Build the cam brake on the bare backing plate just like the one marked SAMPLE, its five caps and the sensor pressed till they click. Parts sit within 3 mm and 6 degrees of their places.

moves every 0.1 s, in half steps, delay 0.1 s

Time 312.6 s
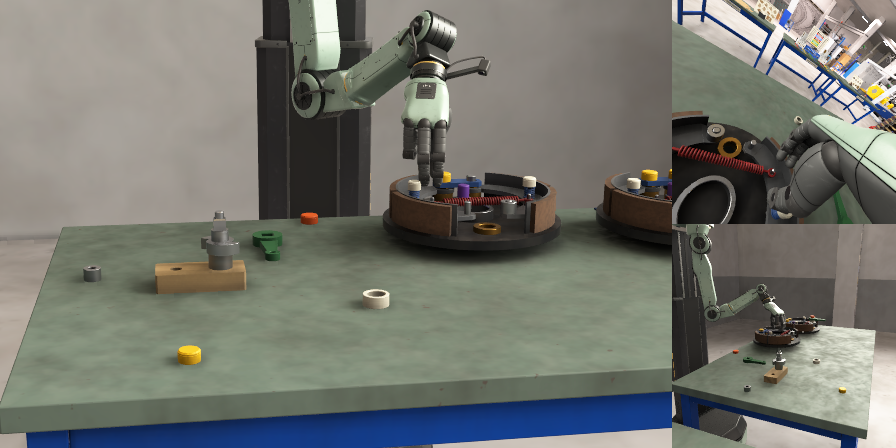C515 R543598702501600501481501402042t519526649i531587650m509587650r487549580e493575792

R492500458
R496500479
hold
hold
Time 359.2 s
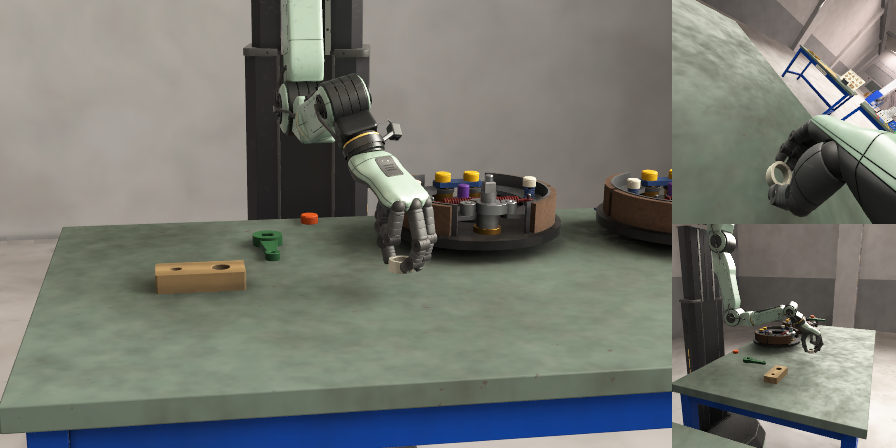C515 R528615639499600499562500421032t520530648i531581650m508580650r487550568e486575742

R564450591
R562450590
R565448590
R565448590
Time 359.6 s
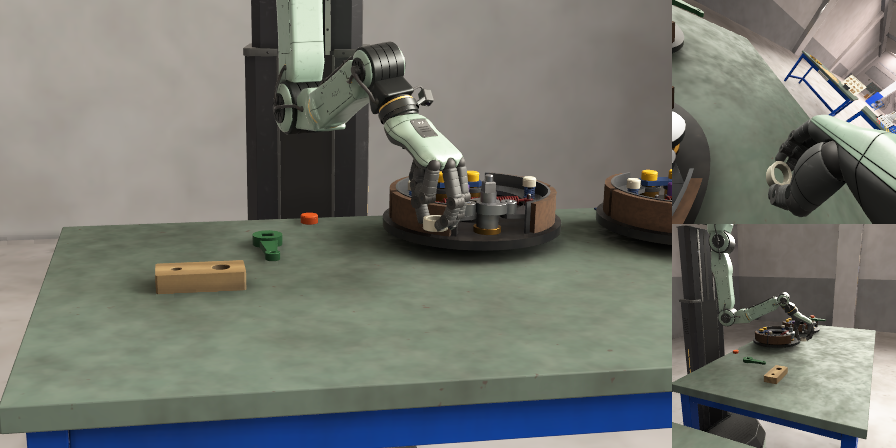C515 R543604659500600499562499422032t520530648i531581650m508580650r487552567e484576753

R565450590503498500500
R563450589
R561454585
R556464575
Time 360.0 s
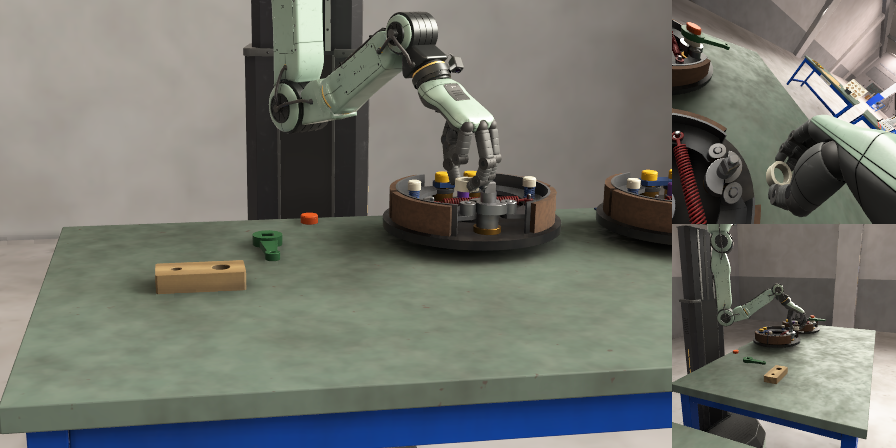C515 R557592679500600499563499422032t520530648i531581650m508581650r487552567e483576755

R544480558
R526502535
R512514517
R504512505
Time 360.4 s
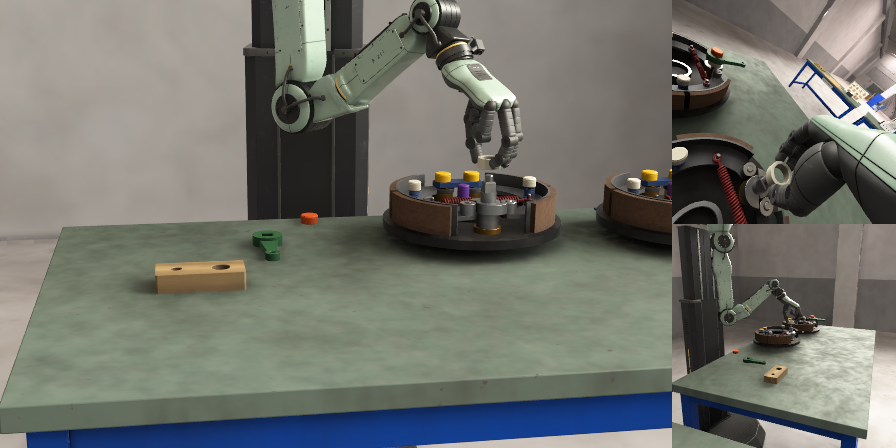C515 R566588692499600499563500422032t520530648i531581650m508581650r487552567e484576755

R500504500501498498500
hold
hold
hold
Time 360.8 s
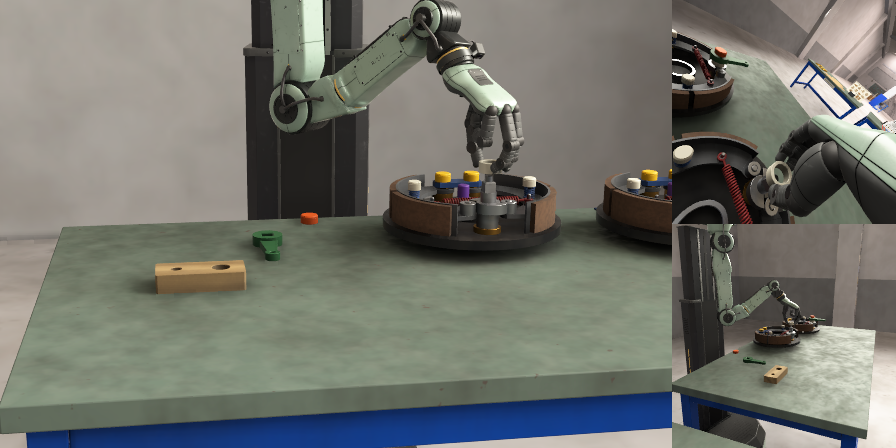C515 R567589693500600500564500423032t520530648i531581650m508581650r487552567e484576755

hold
R500504500
R500508500
R500510500
R500510500
